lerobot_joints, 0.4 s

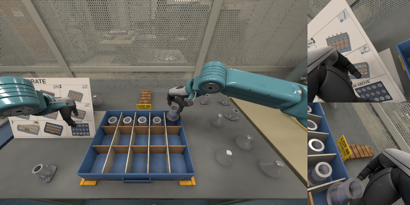R joints 94 42 -81 114 66 -69 41, 504 -95 1013, 0 -1 -100, 83 56 0, 23, tips 16 20 124, 15 72 125, 6 45 63. L joints 105 77 -92 136 58 -87 83, 437 330 1016, 0 0 -100, -92 -40 0, 31, tips 15 -15 125, 15 -78 126, 6 -43 74. Torso joints 287. Base. Head 0 41. Camera 160 0 1350, 75 0 -66, 0 -100 0
{"right_j1.pos": 94.4, "right_j2.pos": 41.7, "right_j3.pos": -81.0, "right_j4.pos": 114.4, "right_j5.pos": 66.4, "right_j6.pos": -68.6, "right_j7.pos": 41.2, "right_grip.pos": 24, "right_thumb_x.pos": 15.6, "right_thumb_y.pos": 20.2, "right_thumb_z.pos": 124.4, "right_index_x.pos": 15.0, "right_index_y.pos": 71.5, "right_index_z.pos": 125.3, "right_middle_x.pos": 6.4, "right_middle_y.pos": 44.5, "right_middle_z.pos": 63.3, "left_j1.pos": 105.3, "left_j2.pos": 76.6, "left_j3.pos": -91.7, "left_j4.pos": 135.7, "left_j5.pos": 58.3, "left_j6.pos": -87.3, "left_j7.pos": 82.6, "left_grip.pos": 32, "left_thumb_x.pos": 15.3, "left_thumb_y.pos": -14.7, "left_thumb_z.pos": 124.6, "left_index_x.pos": 14.6, "left_index_y.pos": -78.4, "left_index_z.pos": 125.8, "left_middle_x.pos": 6.5, "left_middle_y.pos": -43.3, "left_middle_z.pos": 74.4, "t1.pos": 287.2, "forward.pos": 0.0, "left.pos": 0.0, "turn_left.pos": 0.0, "pan.pos": 0.0, "tilt.pos": 41.4}

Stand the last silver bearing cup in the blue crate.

{"right_j1.pos": 86.3, "right_j2.pos": 41.8, "right_j3.pos": -84.0, "right_j4.pos": 113.5, "right_j5.pos": 57.4, "right_j6.pos": -63.0, "right_j7.pos": 42.9, "right_grip.pos": 8, "right_thumb_x.pos": 16.3, "right_thumb_y.pos": 33.6, "right_thumb_z.pos": 122.1, "right_index_x.pos": 17.0, "right_index_y.pos": 58.7, "right_index_z.pos": 122.8, "right_middle_x.pos": 6.4, "right_middle_y.pos": 44.6, "right_middle_z.pos": 63.2, "left_j1.pos": 105.3, "left_j2.pos": 76.7, "left_j3.pos": -91.7, "left_j4.pos": 135.8, "left_j5.pos": 58.3, "left_j6.pos": -87.4, "left_j7.pos": 82.7, "left_grip.pos": 33, "left_thumb_x.pos": 14.6, "left_thumb_y.pos": -14.5, "left_thumb_z.pos": 124.6, "left_index_x.pos": 14.7, "left_index_y.pos": -78.6, "left_index_z.pos": 125.9, "left_middle_x.pos": 6.5, "left_middle_y.pos": -43.3, "left_middle_z.pos": 74.5, "t1.pos": 287.3, "forward.pos": 0.0, "left.pos": 0.0, "turn_left.pos": 0.0, "pan.pos": 0.0, "tilt.pos": 41.4}
